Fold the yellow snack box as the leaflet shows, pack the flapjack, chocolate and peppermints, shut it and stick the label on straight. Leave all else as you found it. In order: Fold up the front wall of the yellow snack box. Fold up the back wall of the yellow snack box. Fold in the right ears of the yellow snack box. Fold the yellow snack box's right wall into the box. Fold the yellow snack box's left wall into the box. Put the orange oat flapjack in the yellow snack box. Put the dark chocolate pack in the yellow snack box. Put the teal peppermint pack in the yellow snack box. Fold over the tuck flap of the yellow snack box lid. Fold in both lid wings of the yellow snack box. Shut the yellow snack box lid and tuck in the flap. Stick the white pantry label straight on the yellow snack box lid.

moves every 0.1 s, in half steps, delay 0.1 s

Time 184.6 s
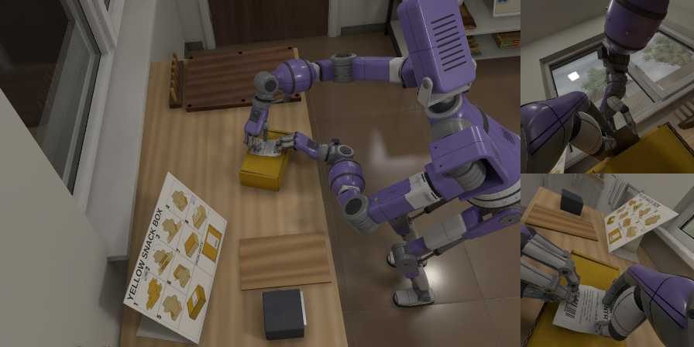C553 R480835536507600500446504416027t515525624i521568625m504566624r488569621e555794584 L497832530411542517541591492000t515461625i521447625m505447625r487453621e557817446

L498494499t500502500i500497500m500497500r500497500
L497496500t500502499i500497500m500496500r500496500
Rm500506503 L499496502t500508499i500490500m500491500r500489500
L500496500t500510499r500491500
L500496500t500509499i500493500m500494501r500491501
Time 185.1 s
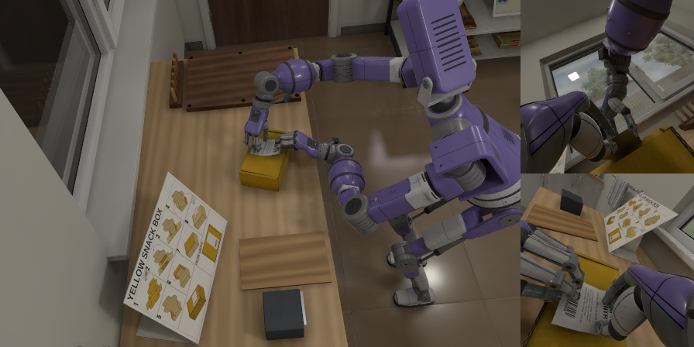C553 R480835536507600500446504416027t515525624i521568626m504567624r488569621e555794584 L497831530411542517541591492018t515471624i521438625m504438625r487442621e557816446

Rm500507504 Lr500492501
hold
Ri501502500m499508504 Lt499500500r500497500
L503500500t499499500
Rm499509504 L518496497t499498500
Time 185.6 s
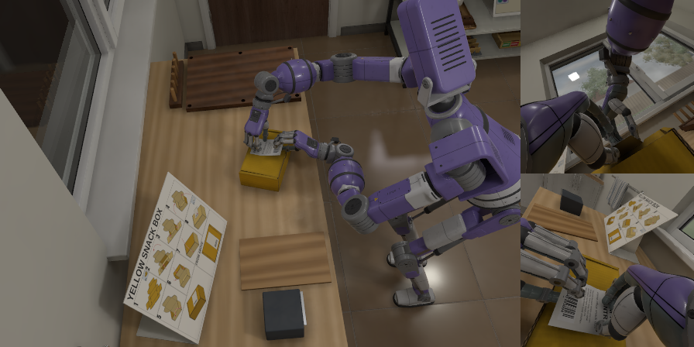C553 R480835536507600500446504416027t515526624i522569625m504566624r488569621e555794584 L497830530411542517541591492026t515476624i521435625m504436625r487435621e557816446

Ri500501500m500510504 L533492491t499497500
L545488482t499496500e503502477
R501516506502502497500m499512504 L552482470498500499500t499495500
Ri499501500 L546474445t499495499
Rm499512504 L532470418498502493500t499496499e508478409
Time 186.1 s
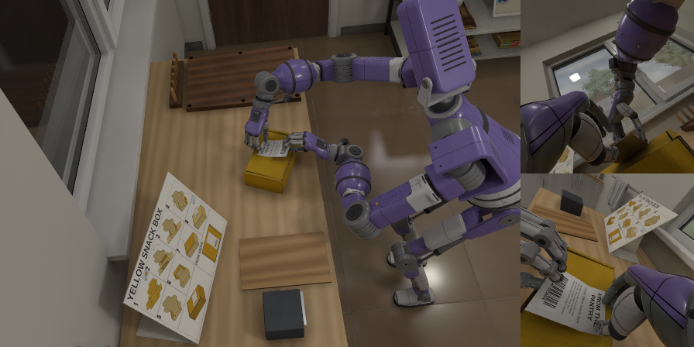C553 R480835536507600500446504416028t515526624i521569625m504567625r488569621e555795584 L507826523411542517541591492021t515472624i521435625m504436625r487435621e558817437

Ri500499500m499511504 L499472405492510484500e504450386
Ri500499500 L475478406487518474500t500499500e507426375
Rm499512504 L460482412486522469500e513410380
L454484420486522466500t501500500
L452486426485522465500t501501500
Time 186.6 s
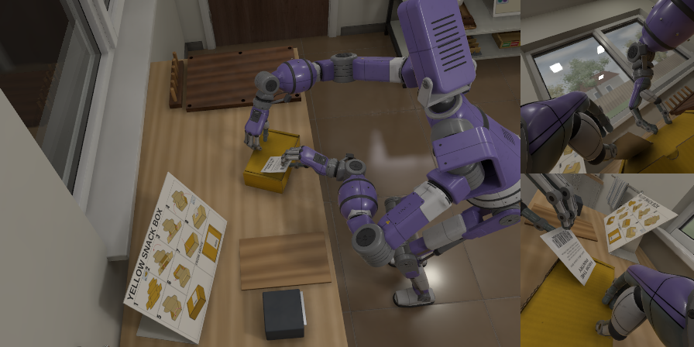C553 R480835536507600500446504416027t515526624i521568625m504567625r488569621e555795585 L502821499426563524558578475019t514470624i521435625m504435625r487435621e561798407

L450486425483524464500
L449488423483526464500t500501500e529396438
Rm498513505 L450488425485526465500t500501500e522396459
L452488429486524466500e511388480
L456490437488522467500
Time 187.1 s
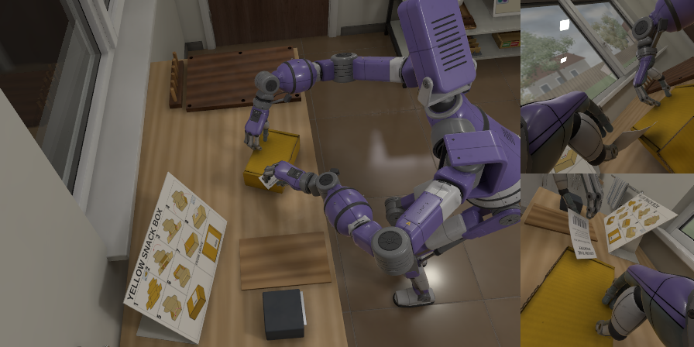C553 R480835536507600500446503416027t515526624i521568625m503568625r488569621e555795585 L491819480456586526570551450021t515471624i521435625m504435625r487435621e567771393

Rm499513505 L463488447488518473500t500501501
R499518504 L470486461492512481500
L480492477
Rm500513504 L492498491498500496500
hold
